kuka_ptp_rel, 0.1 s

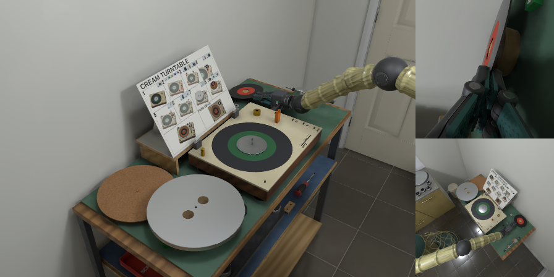R joints 94 20 -4 49 -29 40 114, 1124 -563 59, 99 -5 -16, -16 2 -99, 1. Torso joints 718. Base. Camera 414 934 1042, 45 -66 -60, -83 -55 -1

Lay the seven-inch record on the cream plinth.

PTP_REL {A1 2.04, A2 -0.07, A3 -0.60, A4 1.69, A5 -0.25, A6 -0.21, A7 0.13}
GRIP(0.0)
SET_torso({t1 -0.9})
